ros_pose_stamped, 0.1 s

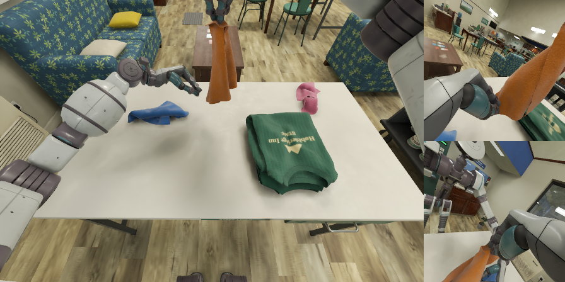R 750 -21 1240, -25 23 -94, -65 68 34, 0, tips 18 51 153, 31 60 154, 6 62 153. L 766 64 970, -32 -79 -52, -93 38 1, 0, tips 20 -48 154, 30 -62 154, 5 -64 154. Base. Head 0 55. Camera 192 0 1423, 57 0 -82, 0 -100 0
right_pose: {position: {x: 0.7498, y: -0.0214, z: 1.2396}, orientation: {x: 0.370, y: -0.913, z: -0.155, w: 0.072}}
right_gripper: {position: 0.0000}
right_thumb: {thumb_x: 0.0176, thumb_y: 0.0506, thumb_z: 0.1529}
right_index: {index_x: 0.0312, index_y: 0.0605, index_z: 0.1542}
right_middle: {middle_x: 0.0064, middle_y: 0.0616, middle_z: 0.1531}
left_pose: {position: {x: 0.7661, y: 0.0644, z: 0.9696}, orientation: {x: 0.488, y: -0.724, z: 0.270, w: 0.406}}
left_gripper: {position: 0.0000}
left_thumb: {thumb_x: 0.0199, thumb_y: -0.0480, thumb_z: 0.1538}
left_index: {index_x: 0.0303, index_y: -0.0615, index_z: 0.1545}
left_middle: {middle_x: 0.0053, middle_y: -0.0641, middle_z: 0.1542}
base: {forward: 0.0000, left: 0.0000, turn_left: 0.000}
head: {pan: -0.001, tilt: 0.961}

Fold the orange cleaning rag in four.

right_pose: {position: {x: 0.7498, y: -0.0214, z: 1.2386}, orientation: {x: 0.370, y: -0.913, z: -0.155, w: 0.072}}
right_thumb: {thumb_x: 0.0235, thumb_y: 0.0674, thumb_z: 0.1473}
right_index: {index_x: 0.0293, index_y: 0.0492, index_z: 0.1494}
right_middle: {middle_x: 0.0066, middle_y: 0.0583, middle_z: 0.1515}
left_pose: {position: {x: 0.7661, y: 0.0649, z: 0.9695}, orientation: {x: 0.489, y: -0.725, z: 0.270, w: 0.403}}
left_thumb: {thumb_x: 0.0209, thumb_y: -0.0509, thumb_z: 0.1529}
left_index: {index_x: 0.0308, index_y: -0.0665, index_z: 0.1555}
left_middle: {middle_x: 0.0058, middle_y: -0.0645, middle_z: 0.1542}
base: {forward: -0.0001, left: -0.0002, turn_left: 0.000}
head: {pan: -0.001, tilt: 0.959}
